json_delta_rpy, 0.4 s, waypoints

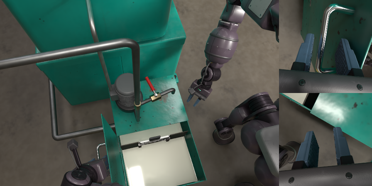R 379 -322 408, 43 37 -82, 62 -79 -3, 28. L 842 -90 669, -29 -38 -88, -95 1 31, 38. Camera 727 12 1427, -8 -39 -92, -98 22 0

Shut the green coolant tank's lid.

{"right": {"position": {"x": -7.8, "y": -5.7, "z": 1.1}, "rotation": {"roll": 0.0, "pitch": 0.2, "yaw": 1.0}}, "left": {"position": {"x": -2.3, "y": 0.8, "z": -4.6}, "rotation": {"roll": -0.1, "pitch": 1.1, "yaw": 0.0}, "grip": 0.35}}
